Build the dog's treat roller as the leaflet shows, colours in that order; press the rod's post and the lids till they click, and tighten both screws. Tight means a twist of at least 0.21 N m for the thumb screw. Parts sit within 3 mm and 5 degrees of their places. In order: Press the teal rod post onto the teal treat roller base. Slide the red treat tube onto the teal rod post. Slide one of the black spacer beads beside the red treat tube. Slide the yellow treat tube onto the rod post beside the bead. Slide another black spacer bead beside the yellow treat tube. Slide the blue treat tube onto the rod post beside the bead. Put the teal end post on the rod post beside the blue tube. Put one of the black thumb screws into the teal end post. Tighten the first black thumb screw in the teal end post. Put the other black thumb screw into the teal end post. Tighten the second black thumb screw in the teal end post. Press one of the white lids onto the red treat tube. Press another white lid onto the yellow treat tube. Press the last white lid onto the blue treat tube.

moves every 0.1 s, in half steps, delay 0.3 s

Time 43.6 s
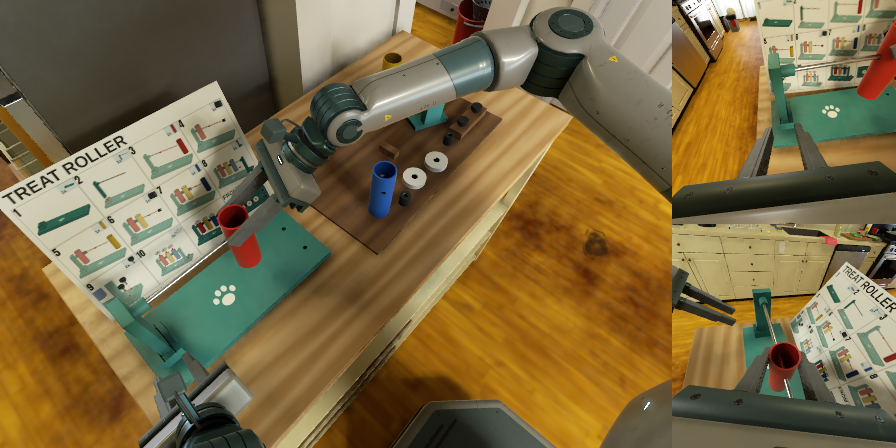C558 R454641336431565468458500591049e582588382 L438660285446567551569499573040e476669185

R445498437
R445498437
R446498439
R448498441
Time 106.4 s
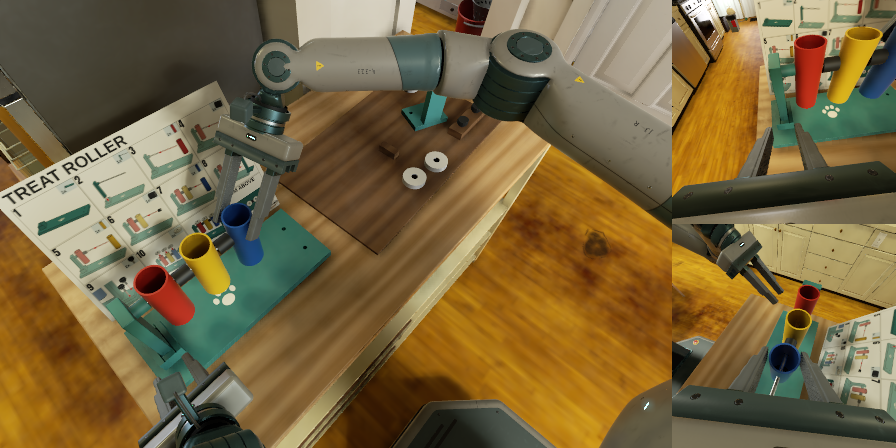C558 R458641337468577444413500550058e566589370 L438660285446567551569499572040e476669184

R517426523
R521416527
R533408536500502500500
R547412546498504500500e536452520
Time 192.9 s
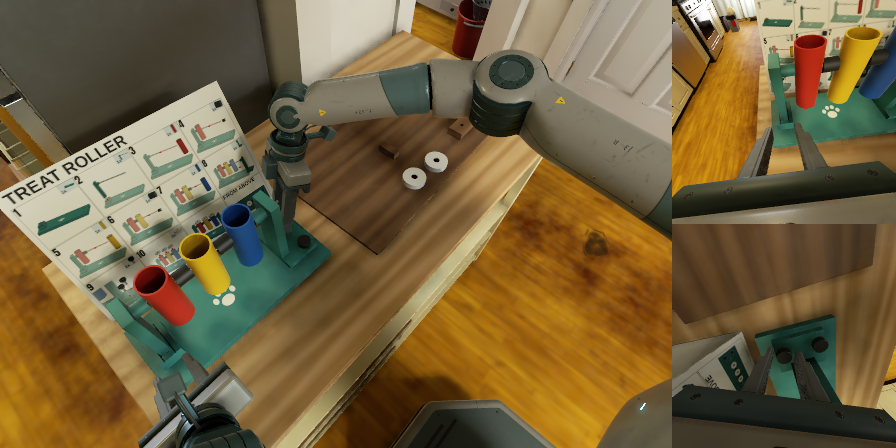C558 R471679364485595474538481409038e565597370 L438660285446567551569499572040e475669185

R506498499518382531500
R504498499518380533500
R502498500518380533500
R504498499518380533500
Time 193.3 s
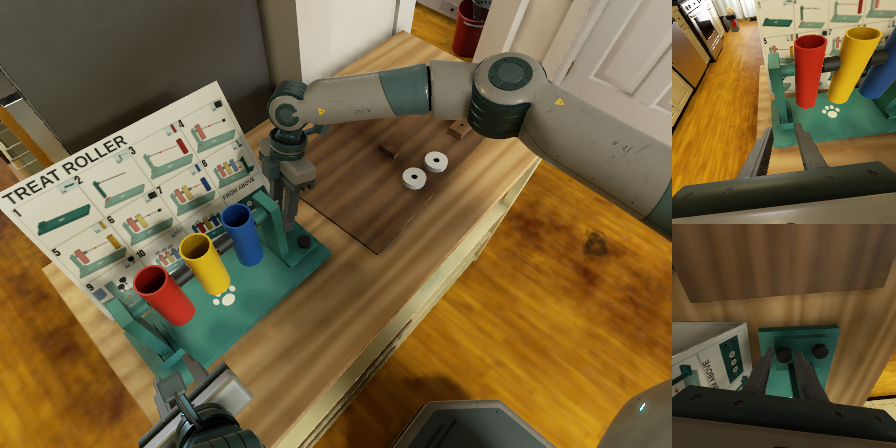C558 R471678365485595473568490427038e565599370 L438660285446567551569499572040e475669185

R504500499518380533500
R504498499517380534500
R504498499517380534500
R504498499517380534500
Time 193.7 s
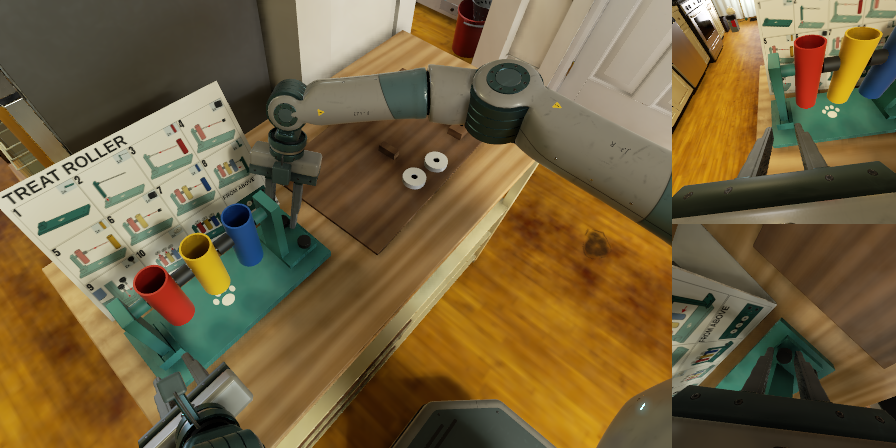C558 R472678365486595473599512493038e565601370 L438660285447567552569499572040e475669185

R504498499519380535500
R502498500519380535500
R502498500519380535500
R504498499518380533500
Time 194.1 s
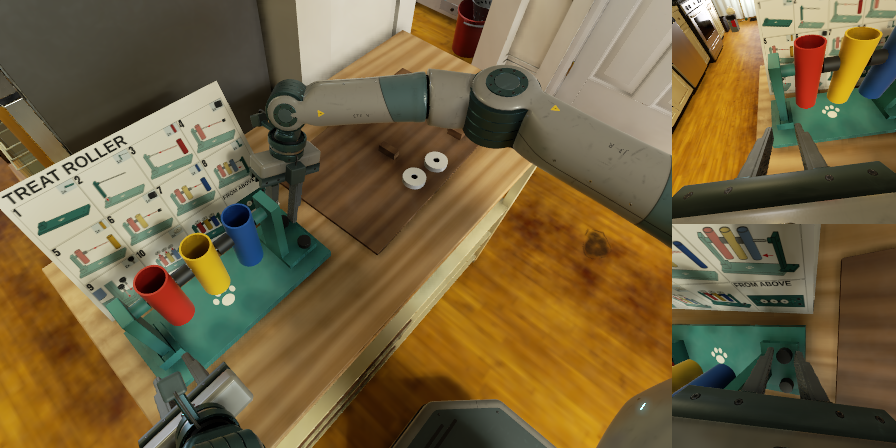C558 R472678364487595473573528563038e565604370 L438660285447567551569499572040e475669185

R504498499518380533500
R504498499518380533500
R502498500516386532500
R504498499510420522500
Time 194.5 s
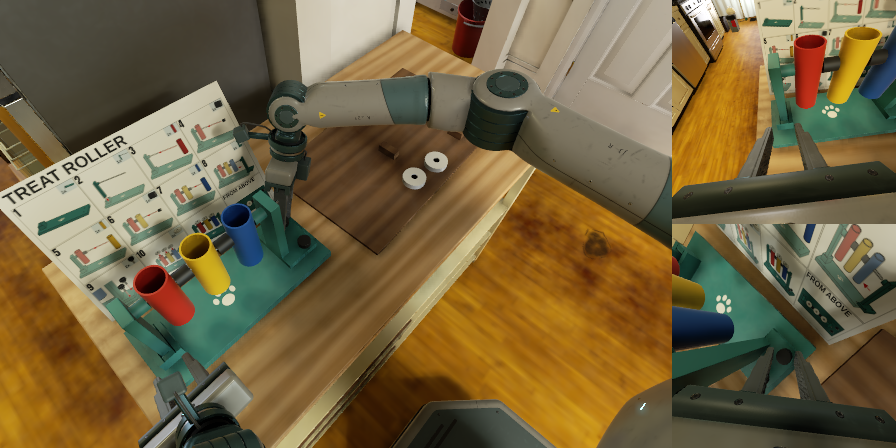C558 R472678364486596474495525597038e566606371 L438660285447567551569499572040e475669185

hold
hold
hold
hold
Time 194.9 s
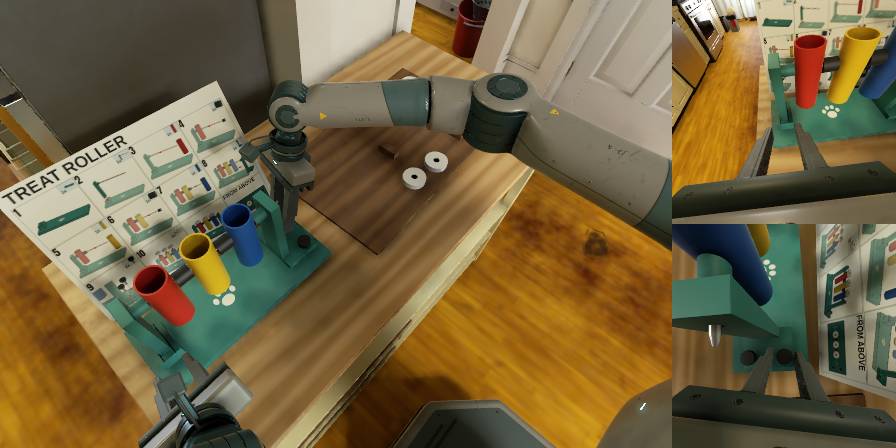C558 R472678364486595474437512576038e566607371 L438660285447567551569499572040e475669185

R502498500506458511500
R502498500512418522500
R502498500518388531500
R504498499518382533500
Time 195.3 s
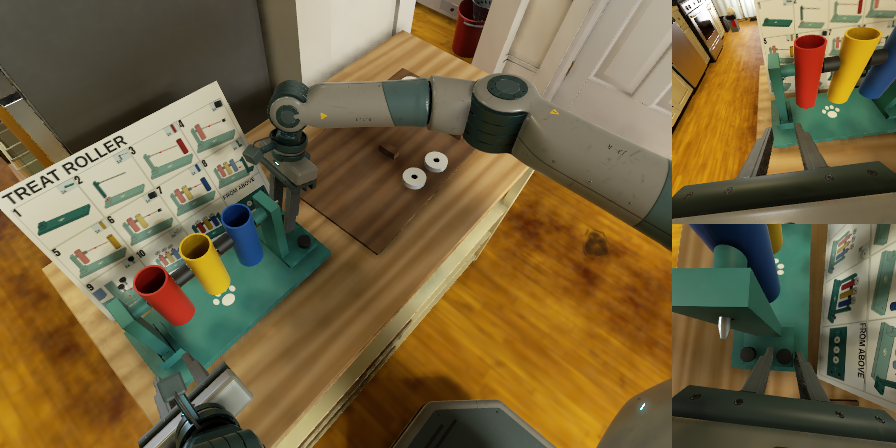C558 R472678364486595474435511575038e566607371 L438660285446567551569499572040e475669185

R504498499518380533500
R504498499518380533500
R504498499518380533500
R504498499518380533500
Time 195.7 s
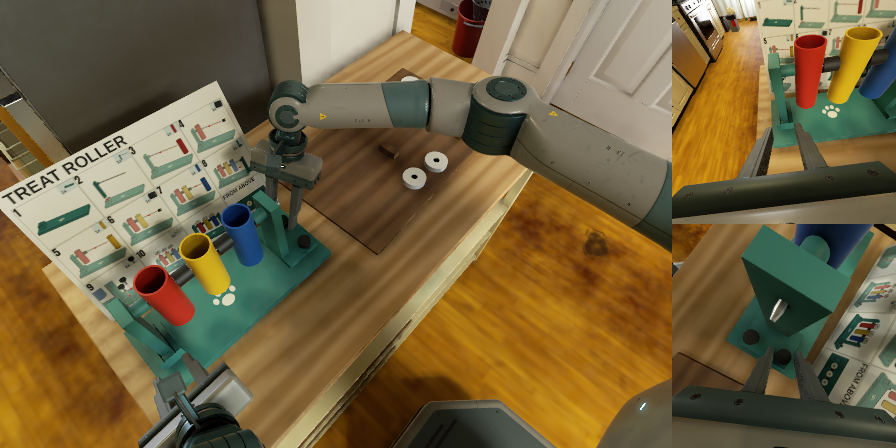C558 R471678365486596474402490518038e566609371 L438660285447567551569499572040e475669185

R504498499518380533500
R504498499516386532500
R502496500510420522500
R502496500504468509486
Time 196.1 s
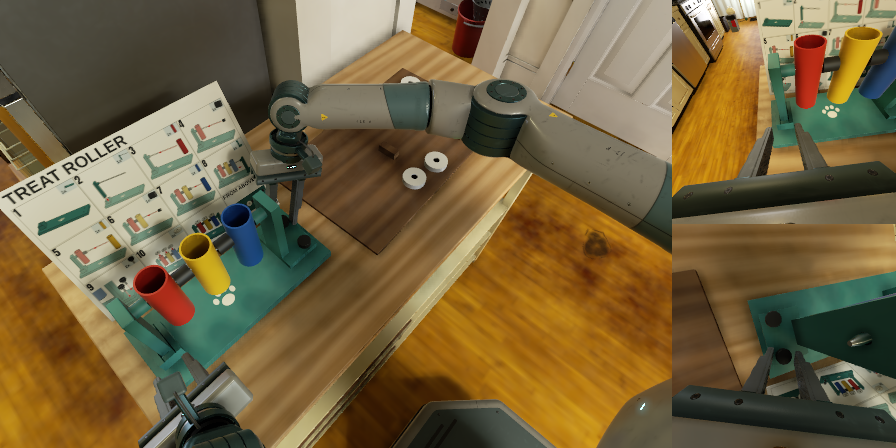C558 R472678365485595474420473446038e567610371 L438660285447567552569499572040e475669185

R504498499497530493500
R504498497490578478500e491490494
R504498499484608470500
R504498499482618467500
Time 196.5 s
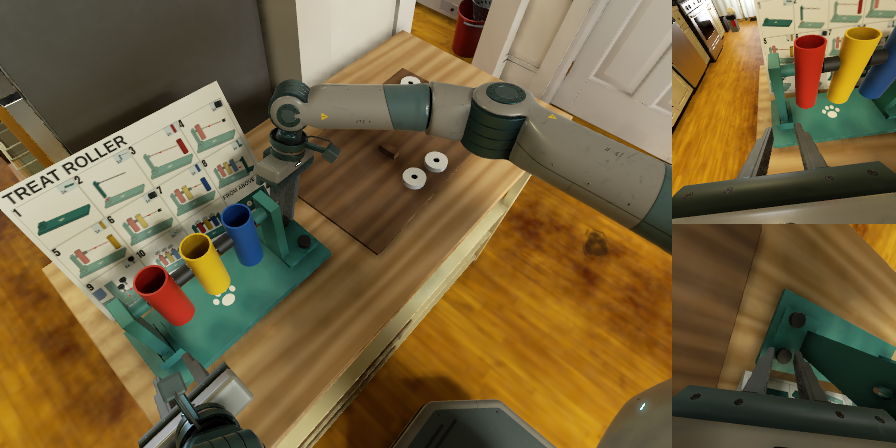C558 R472678365485595473453469417028e567610371 L438660285447567551569499572040e475669185

R504498499482620467500
R504496499482620467500
R502496500482620467500
R502496500482622467500
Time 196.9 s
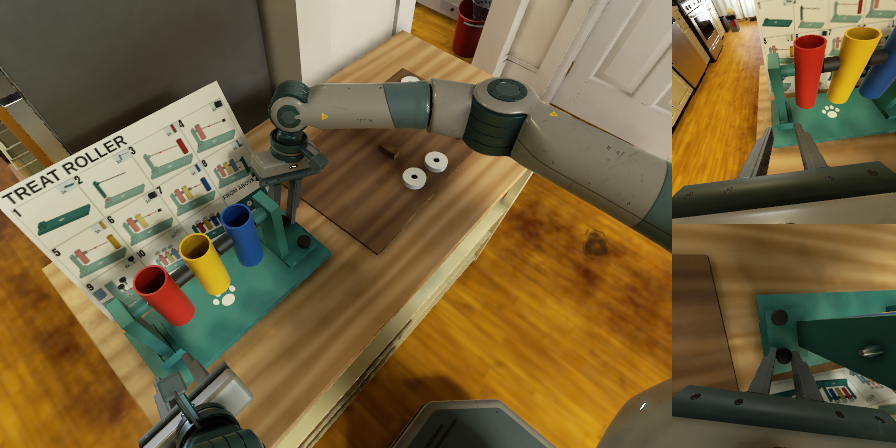C558 R472678365485595474413475458028e567609371 L438660285446567551569499572040e475669185

R502496500482622467500
R502496500482620467500
R502498500482620467500
R504498499482620467500
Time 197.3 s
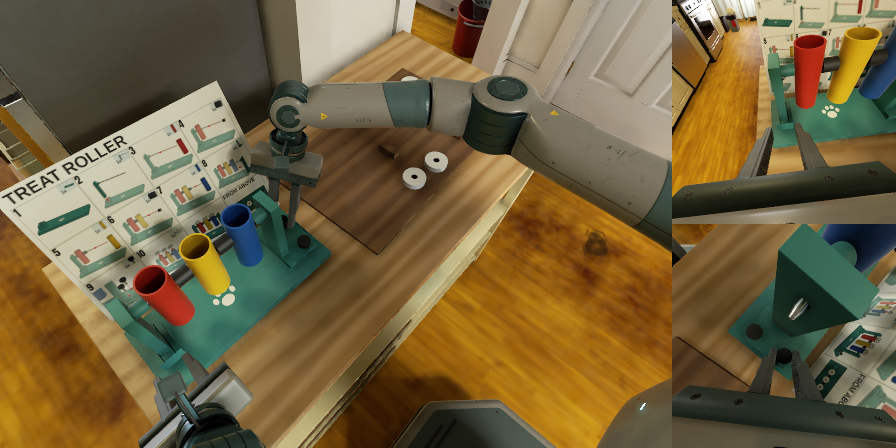C558 R472678365486595474405494531027e566608371 L438660285446567551569499572040e475669185

R504500499482622467500
R504500499479620465500
R504500497479620465500
R504502497480620467500e493492493
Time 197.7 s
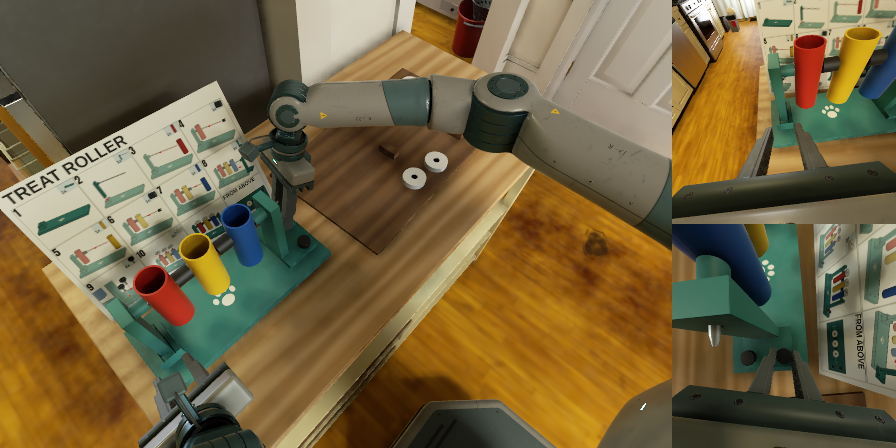C558 R472678365486596475452516587027e566606371 L438660285446567551569499572040e475669185

R504502497482620467500
R504502497482620467500
R504502497482622467500
R504502497482622467500
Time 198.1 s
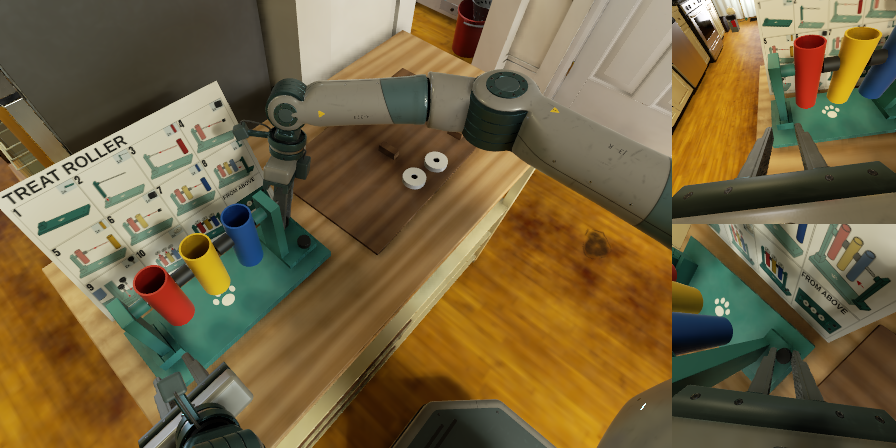C558 R472678365486596474537529588028e565604371 L438660285446567551569499572040e475670185

R504500497482620467500
R503500495482620467500
R501500496482620467500
R501500496482620467500
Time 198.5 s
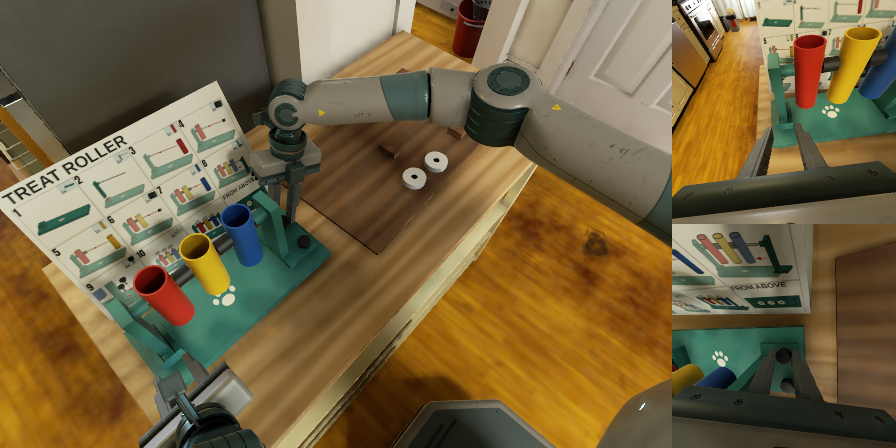C558 R472678365486595474587525543028e565603371 L438660285446567551569499572040e475670185

R502500498482620467500
R502498498482620467500
R502498498482620467500
R502498498482614469500
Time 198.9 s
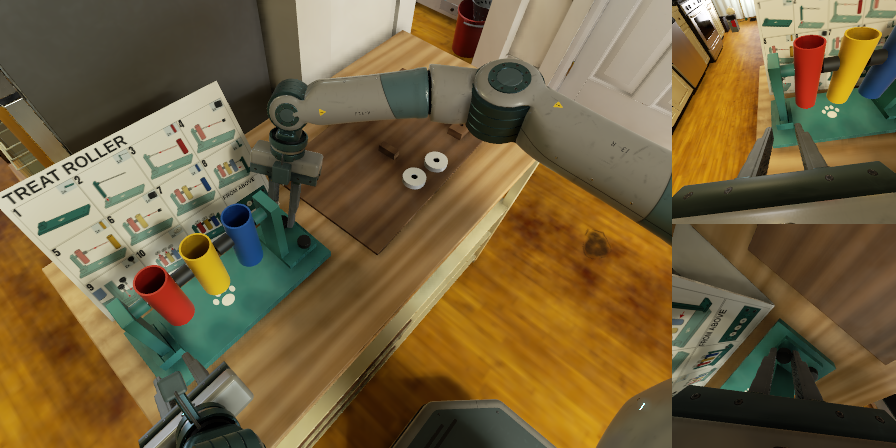C558 R472678365486595473592503461027e565600371 L438660285446567551569499572040e475670185

R502496498486580478500
R502496498
hold
hold
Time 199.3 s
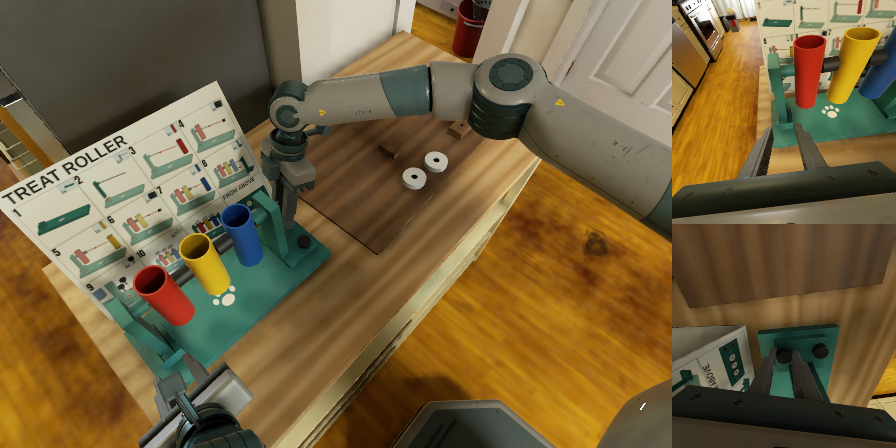C558 R472678365485595474549484414028e565599370 L438660285446567551569499572040e475670185

R502496498498500500500
R502496498498500500510
hold
hold
hold
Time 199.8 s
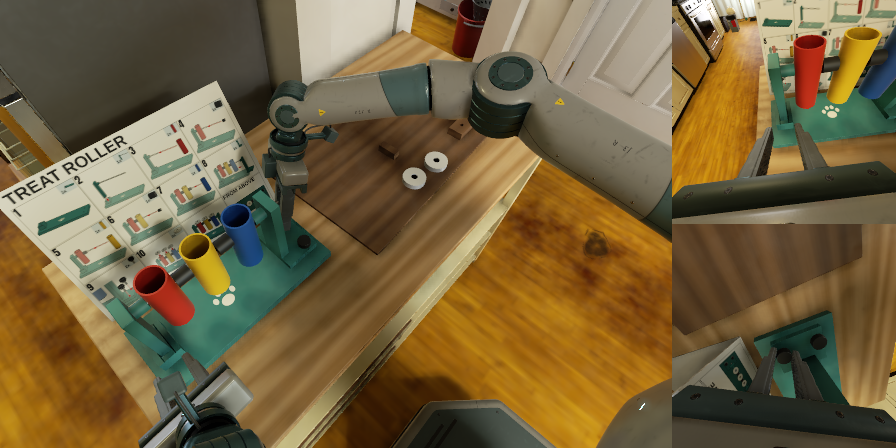C558 R472678365486595474533480408027e565598370 L438660285446567551569499572040e475670185

hold
hold
R504498499500492502500
R504498499504458511500
R504498501510420522500
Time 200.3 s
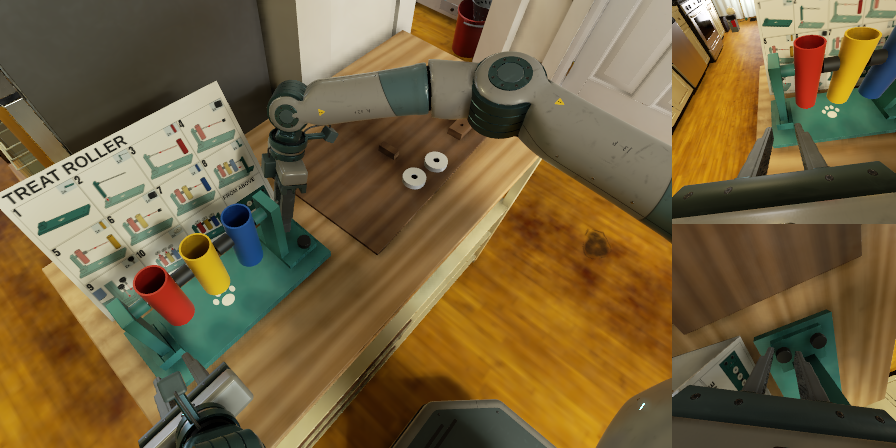C558 R471678364485595474533479408037e565598370 L438660285446567551569499572040e475670185

R504498501516392530500
R504498499518382533500
R504496499519380535500
R506498499518380533500
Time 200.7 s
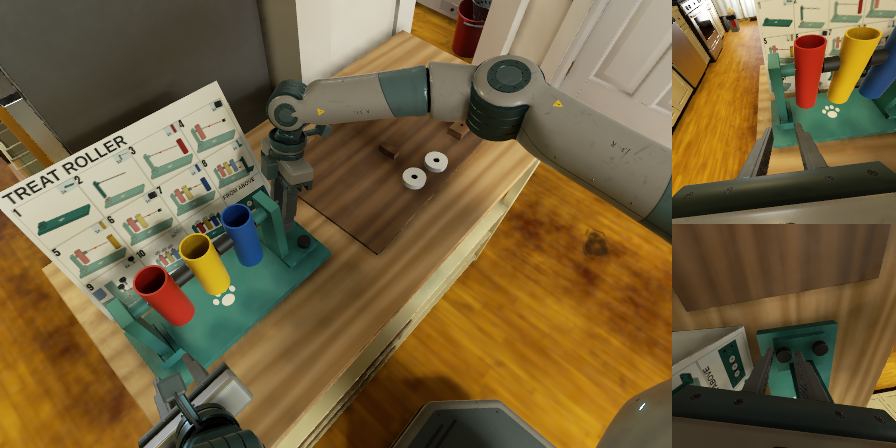C558 R471678364486595473561486422037e565599370 L438660285446567551569499572040e475670185

R504498499518380533500
R504498499518380533500
R502498500517380534500
R504498499517380534500
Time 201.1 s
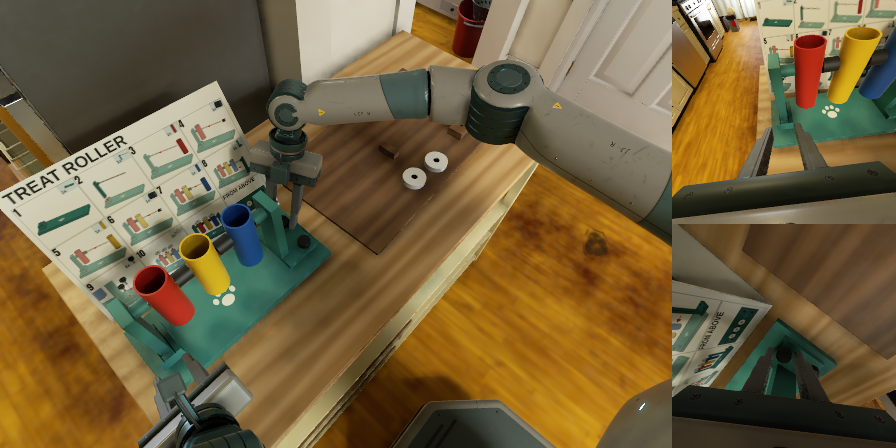C558 R472678365486595473598509483037e565601371 L438660285446567552569499572040e475670185

R504498499517380534500e493508493
R504498499519380535500
R504498499519380535500
R504498499518380533500
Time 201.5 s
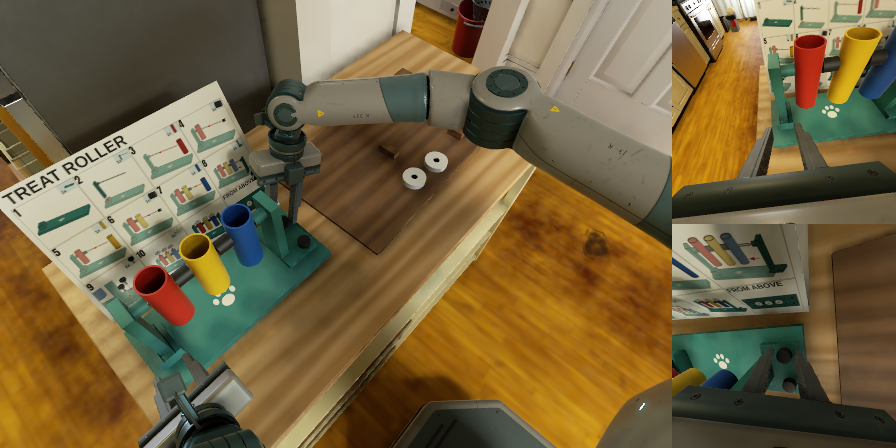C558 R472678364487595473579527555037e565604370 L438660285447567551569499572040e475670185

R502498500518380533500
R502498500518380533500
R502498500517380534500
R504498501517380534500
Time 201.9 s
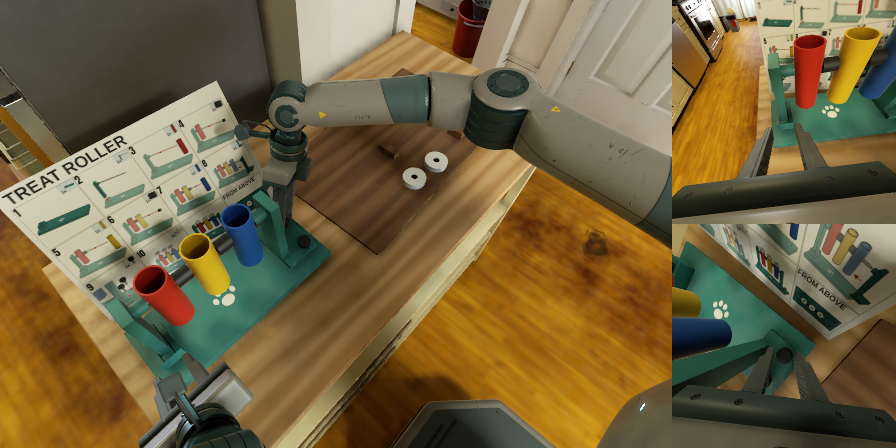C558 R472678364486596474514528595037e566605371 L438660285446567551569499572040e475670185

R504498499517380534500
R504498499518380533500
R502498500518380533500
R502498500518380533500
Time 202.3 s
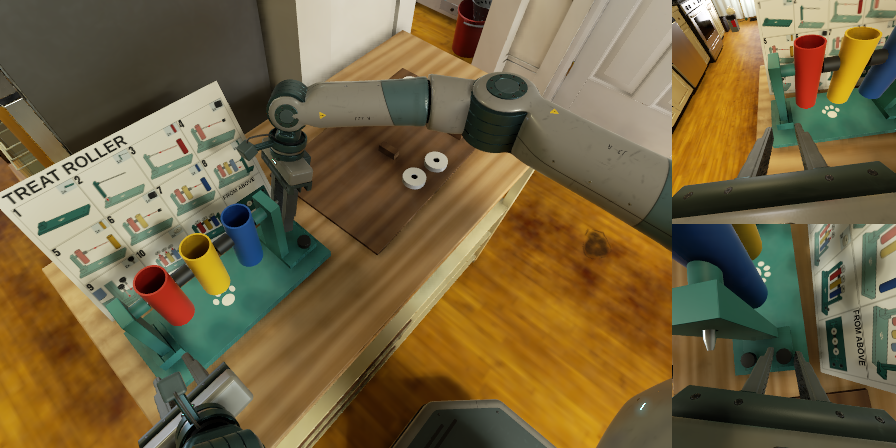C558 R472678365486596474441513579037e566606371 L438660285447567551569499572040e475670185

R504498499518380533500
R504498499518380533500
R504498499518380533500
R504498499517380534500
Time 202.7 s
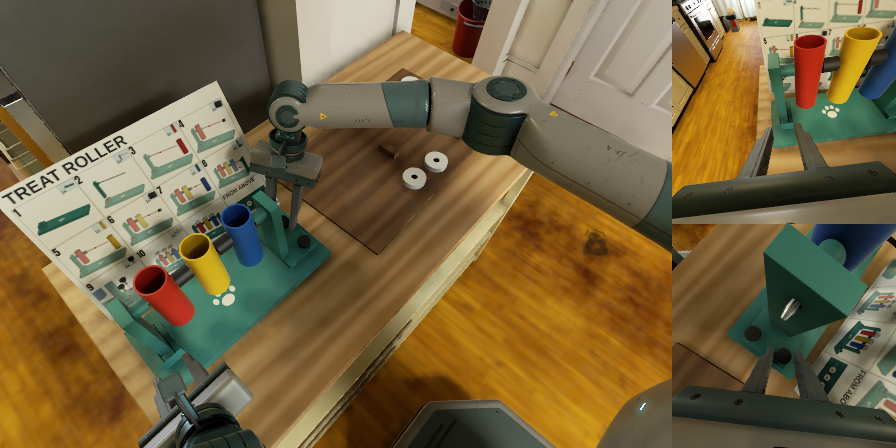C558 R471678365486596474401487508037e566608371 L438660285447567552569499572040e475670185

R504498499517380534500
R504498499516386532500
R502498500512420522500
R502496500506466509486
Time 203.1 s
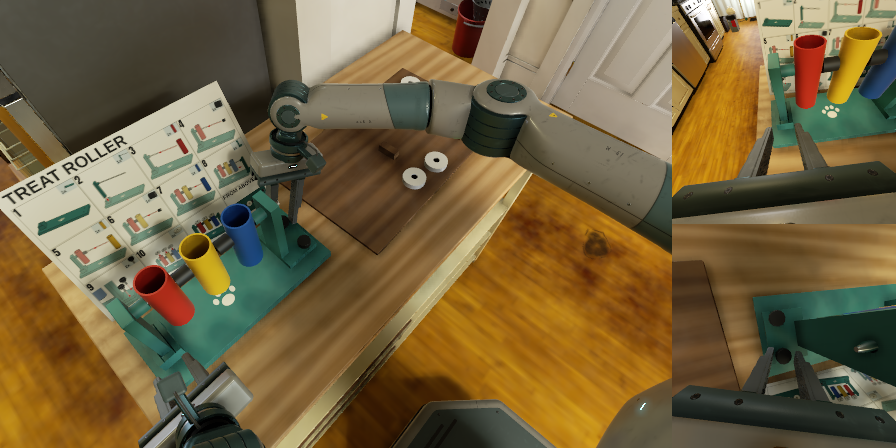C558 R472678365485595474420473446037e566609371 L438660285446567551569499572040e475670185

R504496499497530493500
R504496497488580480500
R504496497484610470500
R504496499482618467500
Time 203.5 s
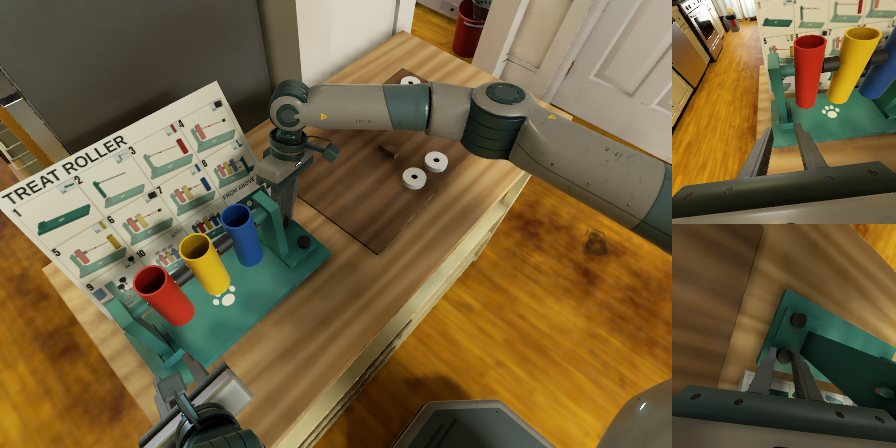C558 R472678365486595473453470417028e566610371 L438660285447567551569499572040e475670185

R504496499482620467500e489486494
R502496500482620467500
R502498500482620467500
R502498500482620467500
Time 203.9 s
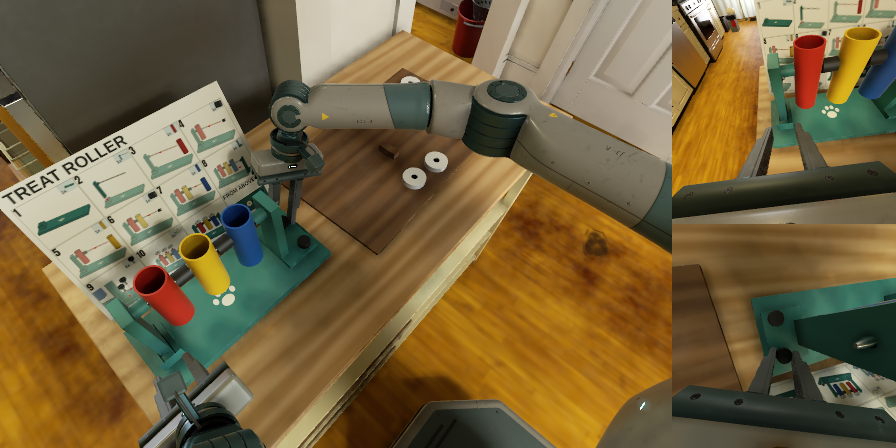C558 R472678365485595474409477467028e567610371 L438660285446567551569499572040e475670185

R502500500482620467500
R504498499482620467500
R504498499482620467500
R504498499482622467500
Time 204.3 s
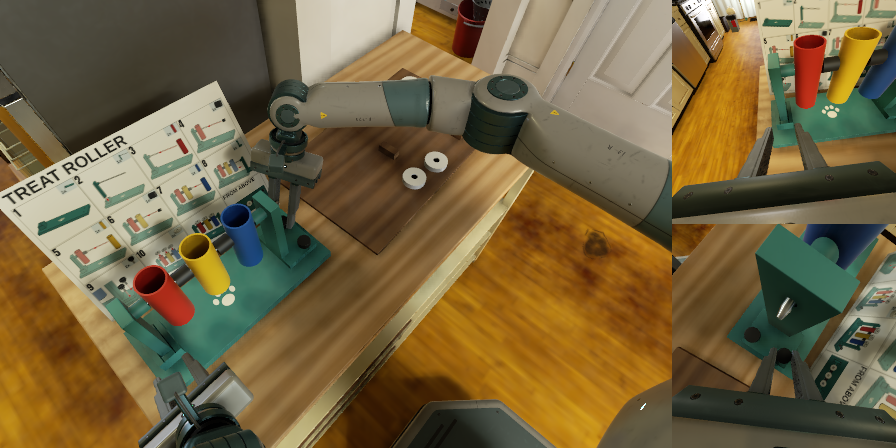C558 R472678365486595474412500548027e566607371 L438660285446567551569499572040e475670185

R504498499481622465500
R504498499481620465500
R504500497480620467500
R504500497480620467500
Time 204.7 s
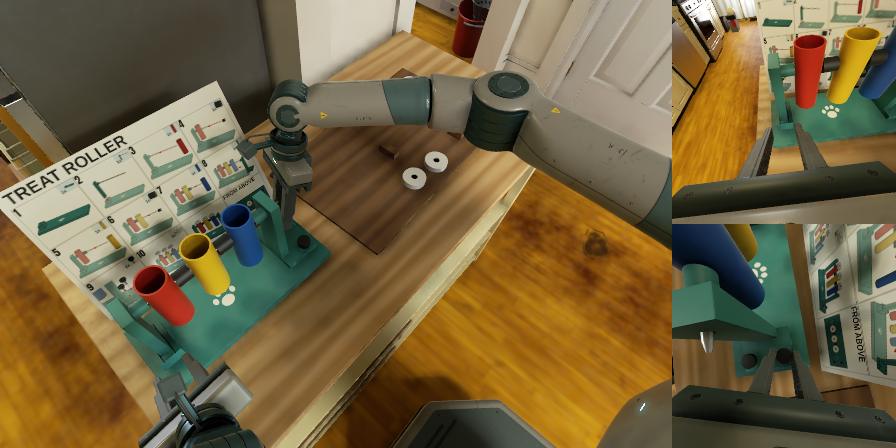C558 R472678365486596474461518590027e566606371 L438660285446567551569499572040e475670185

R504500497480620467500
R504500497480620467500
R504500497482620467500
R504500497482620467500
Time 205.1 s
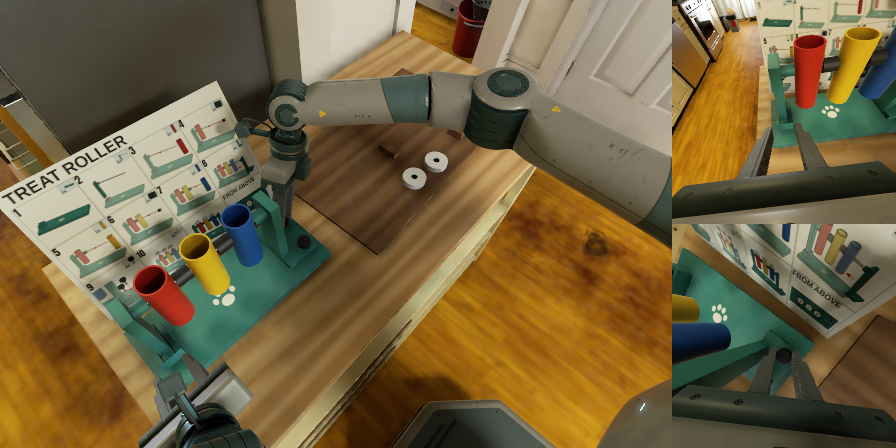C558 R472678365486596474546530584028e565604370 L438660285446567551569499572040e475670185

R504500497482620467500
R502500498482620467500
R502500498482620467500
R502500498482620467500e490486492 Le501500504
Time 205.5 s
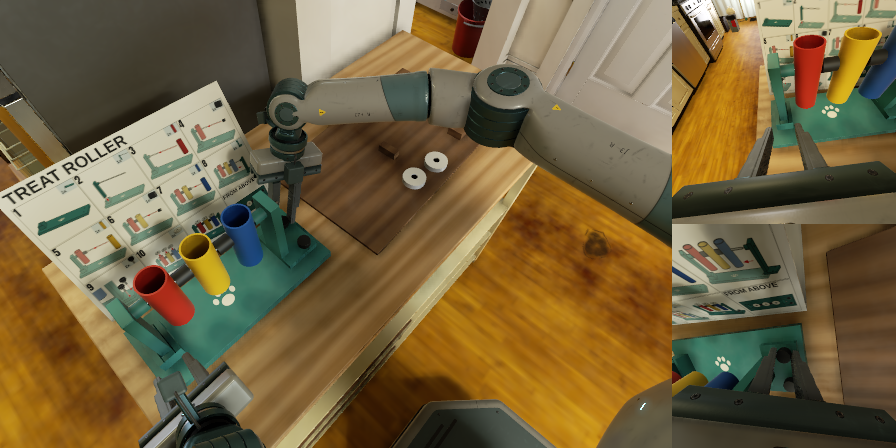C558 R472678365486595473594521526027e565603371 L438660285446567551569499572040e475670185

R502500498482620467500
R502498498482620467500
R502498498481620465500
R502498498482614467500
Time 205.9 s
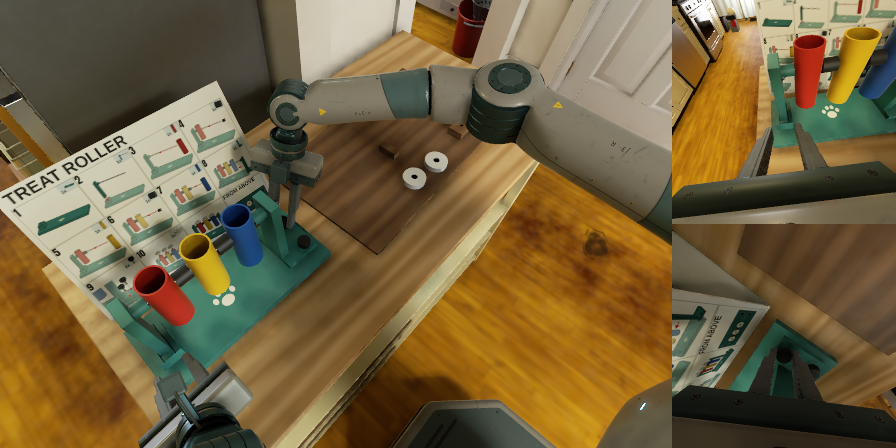C558 R472678365486595473592503461026e565601371 L438660285446567551569499572040e475670185

R502498498487580476500
hold
hold
hold
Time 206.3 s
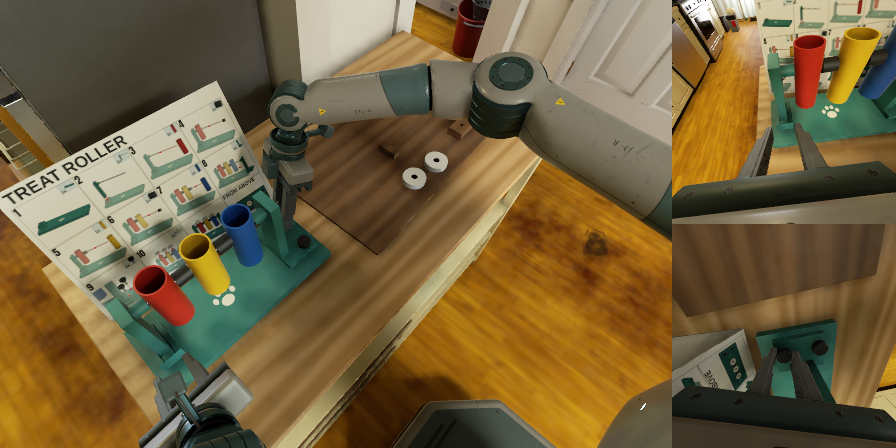C558 R472678365485595474543482411027e565598370 L438660285446567551569499572040e475670185

hold
R502498498498500500511
R502500498498494502500
R504500497505458513500
R504498499510420522500
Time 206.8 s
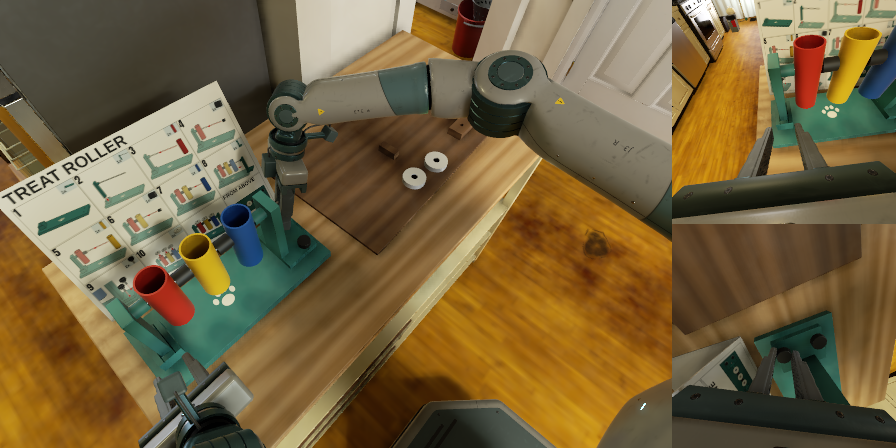C558 R472678365486596474533480408027e564597370 L438660285446567551569499572040e475670185

R506498501516392530500
R504498501517382534500
R504498499517380534500
R502498500519380535500
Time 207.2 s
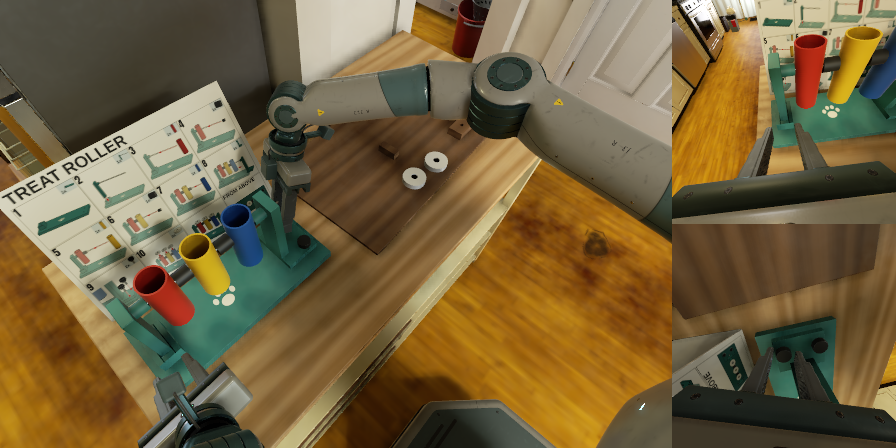C558 R471678364486595473553485417038e565598370 L438660285447567551569499572040e475670185

R504498499518380533500
R504498499518380533500
R504498499518380533500
R504498499518380533500
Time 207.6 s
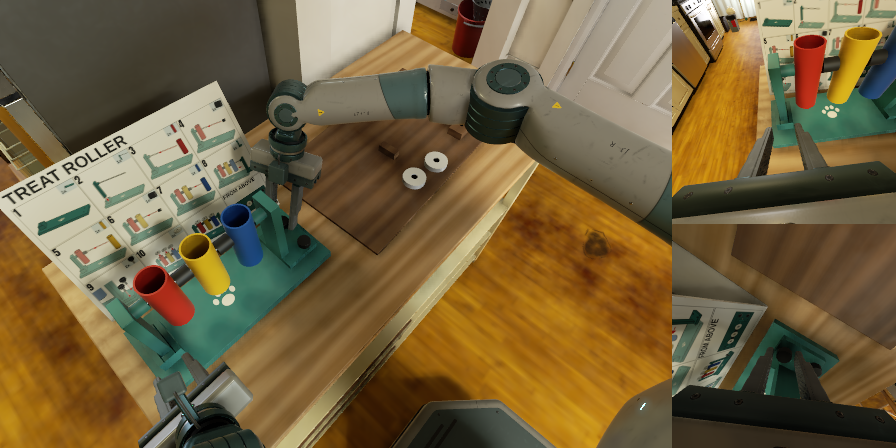C558 R471678364486595473596507474038e565601370 L438660285446567551569499572040e475670185

R504498501519380535500
R504498499517380534500
R504498499517380534500
R502498500517380534500
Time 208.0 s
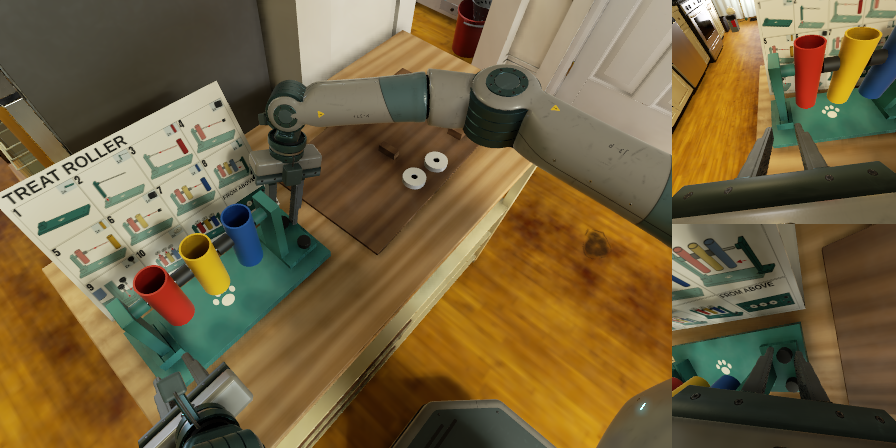C558 R472678364487596474585525547038e565603370 L438660285447567551569499572040e475670185

R502498500518380533500
R504498499518380533500
R504498499518380533500
R504498499517380534500
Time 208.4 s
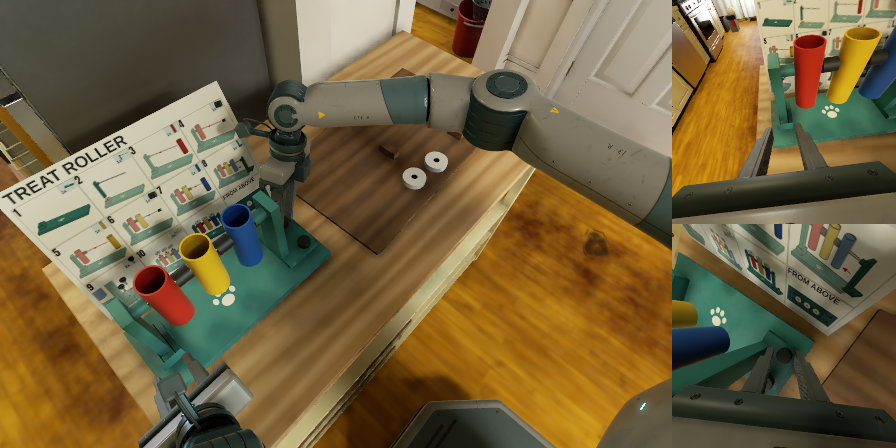C558 R472678365487595474514528595038e565606370 L438660285447567551569499572040e475670185

R504498499517380534500
R502498500517380534500
R502498500519380535500
R502498500519380535500
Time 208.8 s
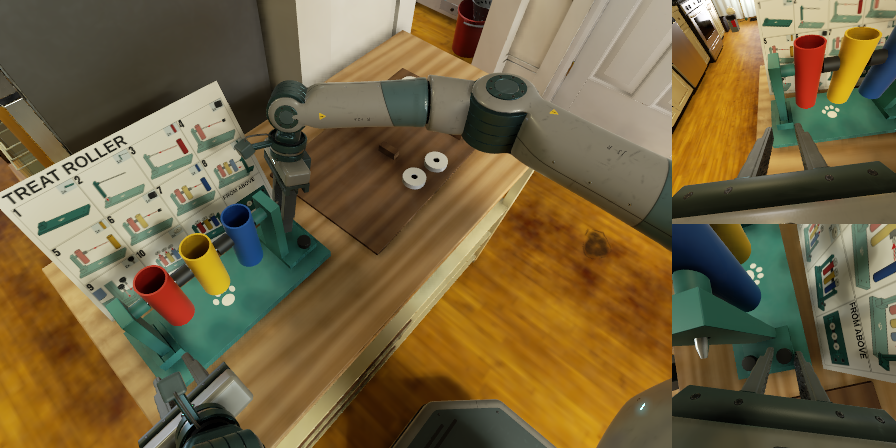C558 R472678364486596474449516585038e566607371 L438660285446567551569499572040e475670185

R504498501518380533500
R504498499518380533500
R504498499518380533500
R504498499518380533500
